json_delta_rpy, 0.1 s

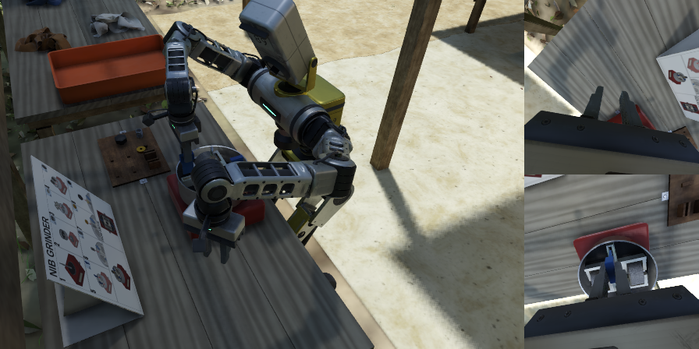R 410 43 241, 0 0 -100, -8 -100 0, 13. L 500 411 281, 0 0 -100, 58 -82 0, 30. Base. Camera 709 898 990, -40 -62 -68, -86 52 3

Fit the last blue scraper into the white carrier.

{"right": {"position": {"x": 0.1, "y": 0.1, "z": -1.7}, "grip": 0.06}}
